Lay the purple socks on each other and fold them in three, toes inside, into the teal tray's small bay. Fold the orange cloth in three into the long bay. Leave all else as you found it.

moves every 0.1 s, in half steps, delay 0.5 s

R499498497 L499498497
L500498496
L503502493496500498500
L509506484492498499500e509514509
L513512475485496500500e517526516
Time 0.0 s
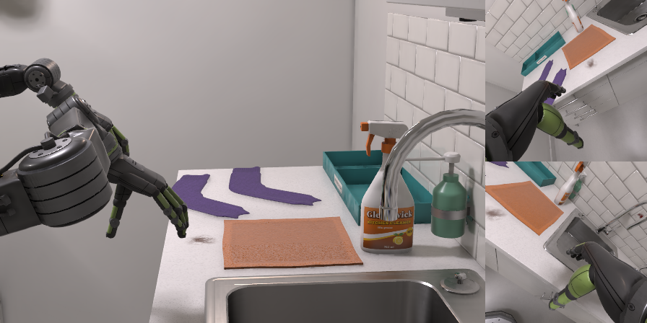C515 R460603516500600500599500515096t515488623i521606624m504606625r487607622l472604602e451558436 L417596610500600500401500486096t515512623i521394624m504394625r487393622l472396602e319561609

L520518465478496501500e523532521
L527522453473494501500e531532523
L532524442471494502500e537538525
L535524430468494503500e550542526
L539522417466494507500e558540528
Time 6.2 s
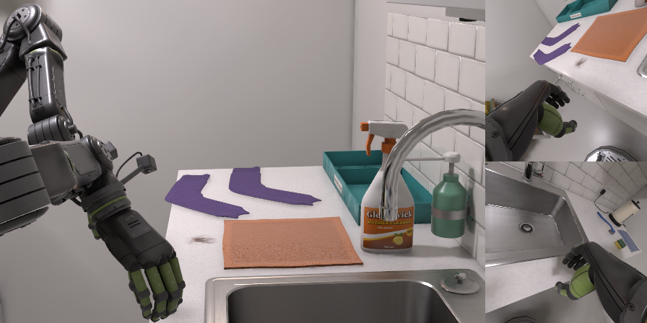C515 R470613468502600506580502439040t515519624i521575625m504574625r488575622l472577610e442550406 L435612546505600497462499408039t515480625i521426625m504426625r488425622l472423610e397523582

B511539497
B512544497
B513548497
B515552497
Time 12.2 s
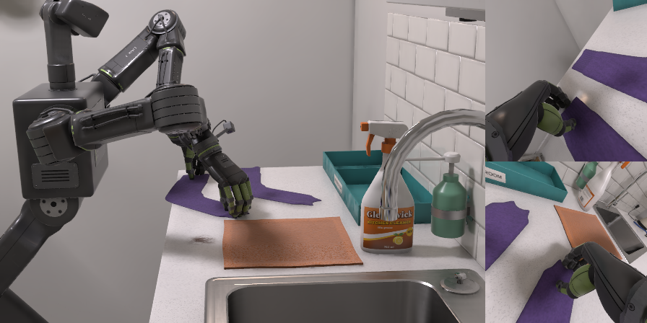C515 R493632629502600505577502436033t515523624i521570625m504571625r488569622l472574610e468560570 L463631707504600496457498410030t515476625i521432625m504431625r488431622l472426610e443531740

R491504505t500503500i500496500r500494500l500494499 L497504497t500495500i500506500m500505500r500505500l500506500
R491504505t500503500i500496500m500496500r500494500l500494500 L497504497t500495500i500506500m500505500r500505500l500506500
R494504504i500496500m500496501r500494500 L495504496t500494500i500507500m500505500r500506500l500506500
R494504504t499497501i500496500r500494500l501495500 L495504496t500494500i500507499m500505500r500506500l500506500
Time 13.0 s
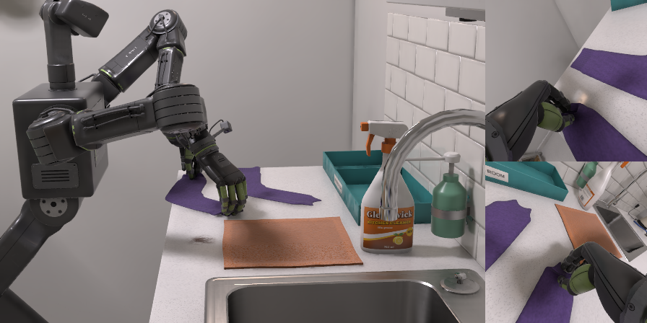C515 R491632631502600506577502436012t516533624i521559625m504561625r487553622l472560609e469560572 L462631704504600496457498410005t515466625i521447626m504444626r488445622l472441610e444531737

R495504502i500495500m500496501 Lt502486495i499509496m500504497
Ri500494499m500496501 Lt502479493i498512495m501505497
Rm500495500 Lt503478492i498513495m501506497
Rm500495500l500499500
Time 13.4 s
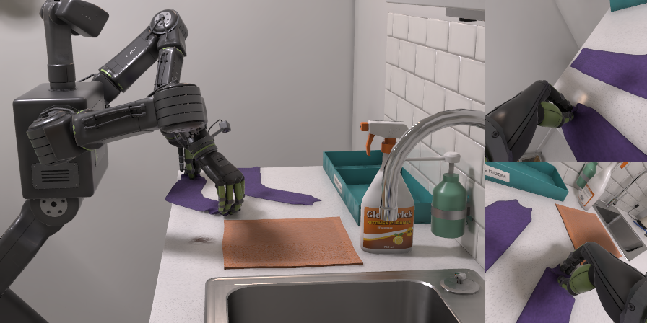C515 R491632631503600505577502436009t515532624i521555625m504556625r487547621l472554609e469560572 L462631704504600496457498410000t514463626i522448626m504448627r487451622l472448609e444531737

R497502501t501508499i500497499m500499499 L497500501i499514495
R499492502t501514496i499494497m500499498 L499492502e499504513
R504478502t502520494i499491496m500497498 L503476503e491508529
R511458505498502499500 L510458507500498500500e479498537
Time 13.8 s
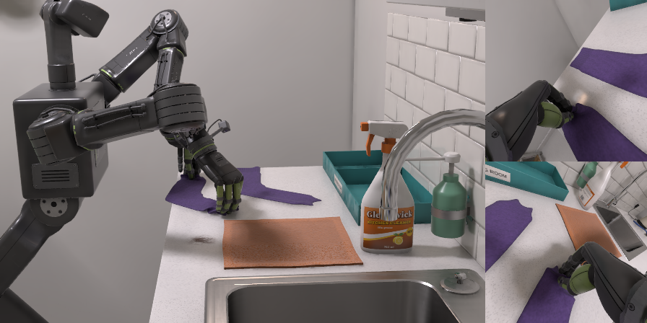C515 R490632632502600506577502436004t515531624i521549625m504551625r487547621l472550609e469560573 L461631703504600496457498410000t514462625i521447626m504448626r488453622l472451609e445531736

R516442509 L517444510
R522436514498500499500 L523436512
R525442513i497489495 L525442513503500499500
R519458511498500499500 L519458511
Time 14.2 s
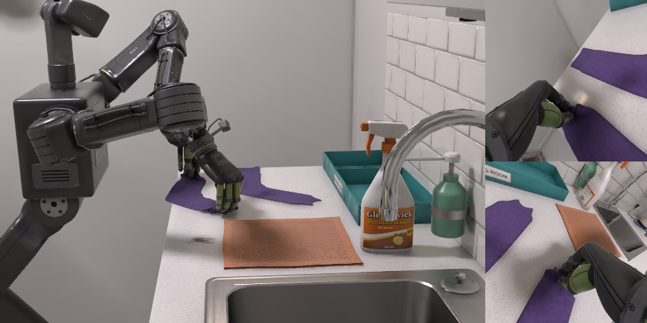C515 R491631632502600506577502436000t515534624i521548625m504548624r487547621l472549609e469559573 L462630703504600496457498410000t514462625i521448626m504448626r488453622l472451609e444531737

R510474507 L511474505
R504488502i499488495
L500496500
hold
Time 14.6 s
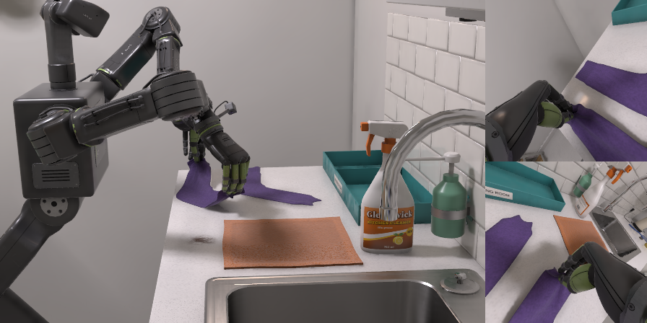C515 R495619634502600504576501435000t516536624i523549625m504548625r487547621l472549609e468554574 L466618706504600496458498409000t514462625i521448626m504448626r488453622l472451609e438529745

hold
hold
hold
hold
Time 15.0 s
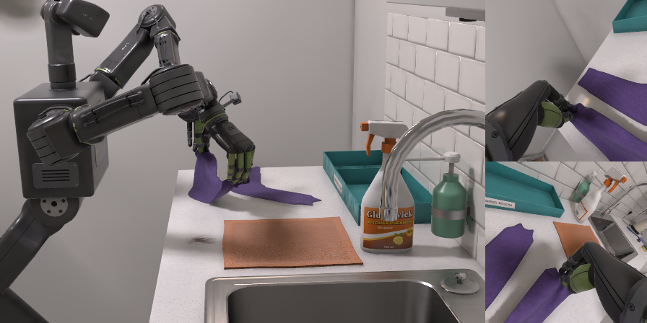C515 R498615635503600503576500435000t515536624i521549625m504548625r487547621l472549609e467551575 L469613707504600497458499409000t514462625i521448626m504448626r488453622l472451609e434527747

R499500497
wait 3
R512498508500498500500 L509498504
R528498515501496498500 L521498512501498498500
R552498525501494498500 L539500520501494498500
R572498534500492500500 L554502526500492500500e517534521
R583498539500490500500 L563502530500492500500e520538524
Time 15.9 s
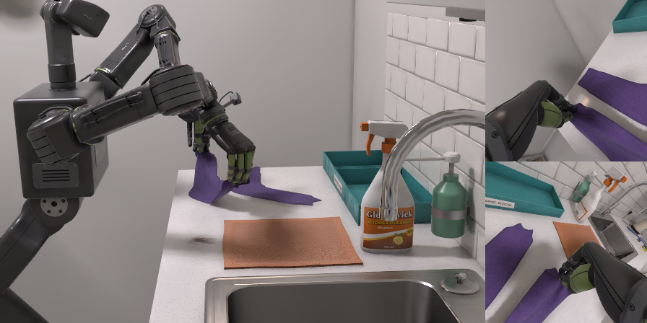C515 R498615635503600503576500435000t515536624i521549625m504548625r487547621l472549609e467551575 L469613707504600497458499409000t514462625i521448626m504448626r488453622l472451609e434527747

R587500541501490498500 L566502534500492500500e518530514
R578508537501492498500 L560510531501492498500e522538514
R569518533502494496500 L554520526501494498500e525544513
R556532527 L547534523e526546510
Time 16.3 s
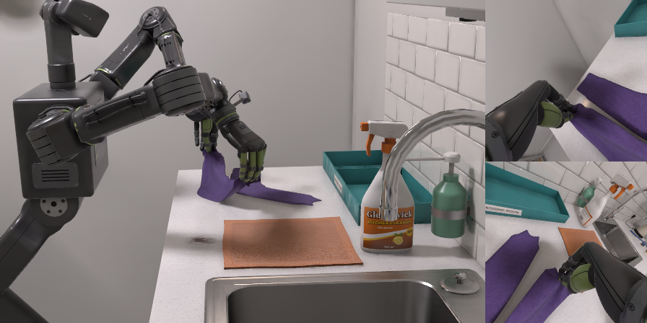C515 R509615640502600504579500438000t515536624i521549625m504547625r487547621l472549609e470553580 L477614711505600498461500408000t514462625i521448626m504448626r488453622l472451609e436531750

R543542521 L539542520e526550510
R532546517 L532544517e523546508
R526540511r500501500l500501500 L523540512t503479492
R519530506t501508497i500497498m500505500r499508501l498506501 L516530509t502489496i500505498m500499499r499493501l498493501
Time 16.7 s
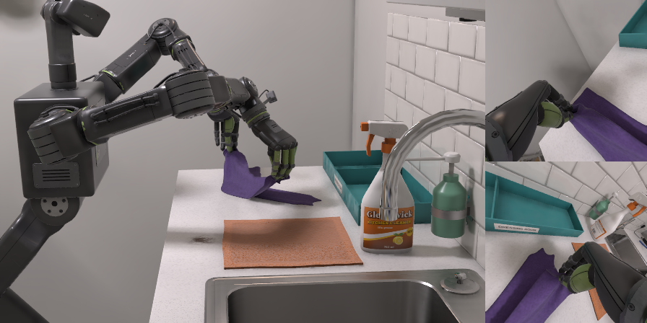C515 R525617648502600504582500443000t515536624i521549625m504547624r487547621l472549609e472556588 L490616717505600498466500406000t514462625i521448626m504448626r488453622l472451609e439537753

R513518499t500493500i501514501m500518502r499520502l498517501 L510518507t501507499i500489501m500485500r499480502l498484502e509524504
R509508495t500482501i500524501m500522502r500529502l500524500 L506506507t501520500i500479500m500480501r499471501l500473500e504524511
R508500492t500479501i500528500m500522500r500520500l502523499 L502500510t501522500i500476500m500485500r501482499e500518511
R509496491502500501500t500487500i499515499r501510498 L501496512t500515500i500483498m500488500e496510509
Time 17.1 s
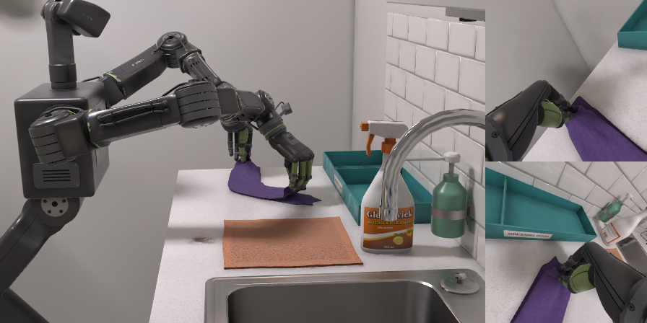C515 R534626653503600504583500444000t515536624i521549625m504547624r487547621l472549609e475563597 L499625722505600498467500406000t514462625i521448626m504448626r488453622l472451609e444547755

R507492490t500495500r501503498 L501490512t500505499i500492498m500493499r501496498l501495499
R503484488503500503500t500499500i500499500 L503478517
R501476487504500506500 L502468525500502500500
R499474488504500506500 L494462543502510501500
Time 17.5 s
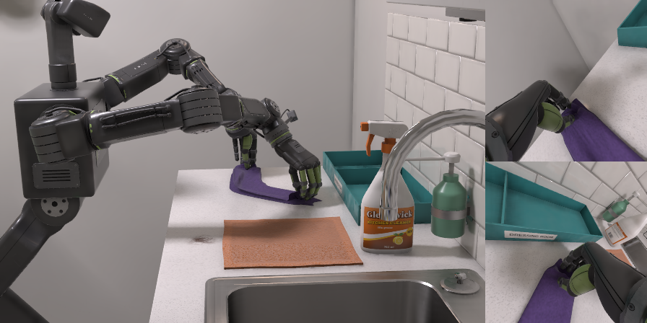C515 R538630653504600504583499444027t515525624i521567626m504567626r487571624l471569610e476566600 L501629724505600498467500406024t515474625i521436628m504432626r486429624l471430610e446552756

R497476492504500506500 L485458563501516503500
R496480494505500504500 L476460579500524504500
R496484494503500503500 L473462591503530503500e412528575
R495486496503500503500 L470466592503532503500
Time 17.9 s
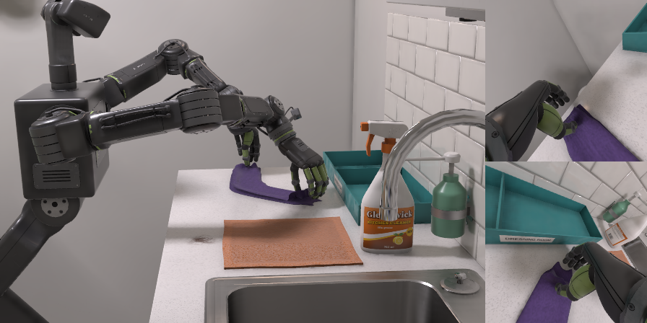C515 R539628651501600506583502444045t515517624i521577625m504576625r488577621l472579609e476566598 L502626728505600498466500406044t515482624i521424625m504424625r488423621l472422609e444553759

R495488498503500503500 L471470585503530503500
R495492496 L479474563503522503500
R498494495502500501500 L486482537504514502500e465530519
L493490515
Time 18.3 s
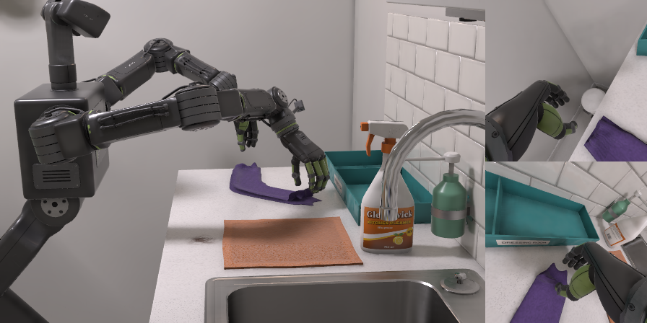C515 R539624650497600508582507444044t515517624i521576626m504576625r488577621l472579609e475564596 L499618743503600498453500412044t515482624i521424625m504423625r488423621l472421609e431553770

L497498503
L498496499500500500500
hold
R496496498
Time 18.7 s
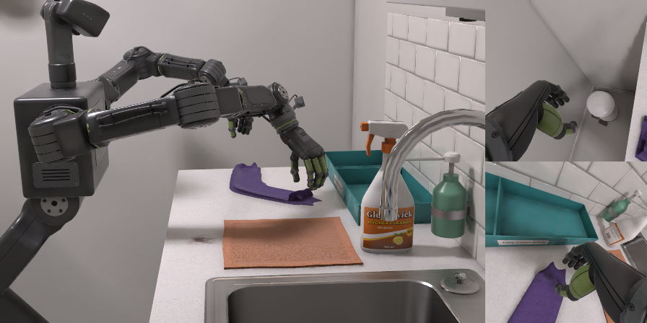C515 R538622650495599510582509444044t515517624i521576626m504576625r488577621l472579609e475563595 L494612760501600500437500422044t515482624i521424625m504423625r488423621l472421609e413560782

hold
hold
L500498496
R498498495
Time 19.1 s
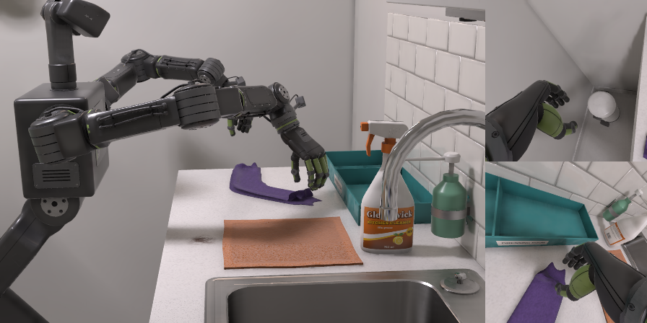C515 R539622650495599510582510444044t515517624i521576626m504576625r488577621l472579609e475563595 L493612762500600500435500424044t515482624i521424625m504423625r488423621l472421609e411563783

hold
L497496497
hold
hold
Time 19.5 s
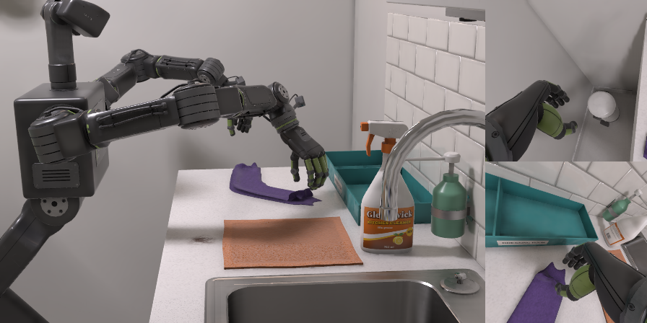C515 R538622650495599510582510444044t515517624i521576626m504576625r488577621l472579609e475563595 L493611762500600500435500424044t515482624i521424625m504423625r488423621l472421609e411563783

R498504499t500496500i500504500m500504500r500504500l500504500
R502518501
R503530503499502502500t500497500
R503532503
R501526503
R500518500
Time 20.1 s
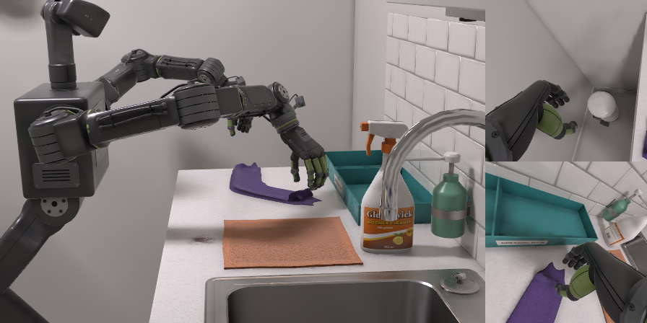C515 R538622649495599510582510444045t515517624i521576626m504576625r488577621l472579609e475563595 L493611761500600500435500424044t515482624i521424625m504423625r488423621l472421609e411563783

R499512497
R497508497
R496504498
R498504499
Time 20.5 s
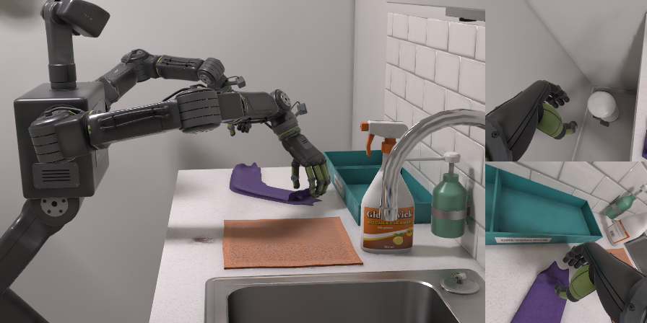C515 R539628650494599510582511443052t515513624i521580626m504580625r488581621l472583609e476566597 L493611761500600500435500424044t515482624i521424625m504423625r488423621l472421609e411563783

R498504499
R498504499
R496504500t500506500i500495500m500496500r500495500l500496500
R493504501
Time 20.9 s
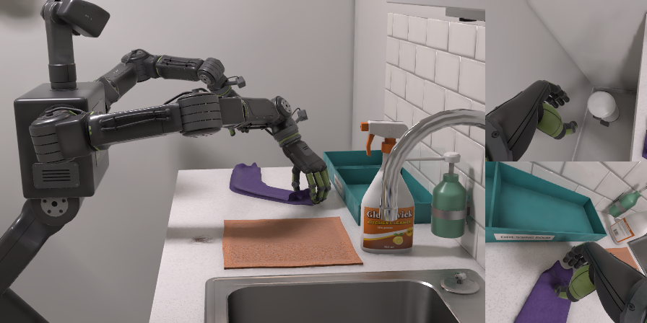C515 R539631650494599510582510443052t515513624i521580626m504580625r488581621l472583609e476568597 L493611761500600500435500424044t515482624i521424625m504423625r488423621l472421609e411563783

R493504501i500495500r500495500l500496500
R492502503t500504500i500495500m500496501r500495500l500496500
R490502502t500504500i500494500m500496501r500495500l500496500
R490502502i500494499m500496500r500495500l500496500
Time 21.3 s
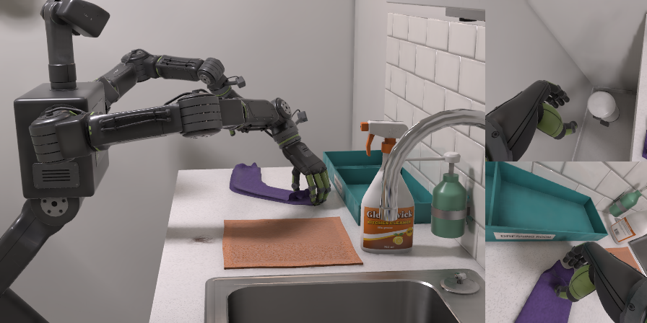C515 R539632651494599510582510443052t515513624i521580626m503580625r488581621l472583609e476569597 L493611761500600500435500424044t515482624i521424625m504423625r488423621l472421609e411563783

R492502503t500504500i500494500m500495500r500495500l500496500
R492500503i500495500m500495500r500495500l500496500
R492500503t500504500i500496500r500495500l500495500
R493500501t500504500i500495500m500496501r500495500l500495500
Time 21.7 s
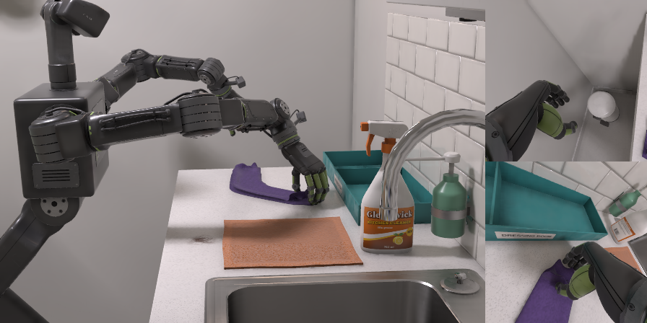C515 R539632651495599510582510443041t515519624i521575626m504575625r488574621l472577609e476569598 L493611761500600500435500424044t515482624i521424625m504423625r488423621l472421609e411563783

R493498501t500504500i500495500m500496500r500495500l500495500
R491498500t500504500i500495500m500496500r500495500l501494500
R492498503t500504500i500495500m500495500r500495500l501494500
R493498501t500504500i500495500m500496500r500495500l500494500
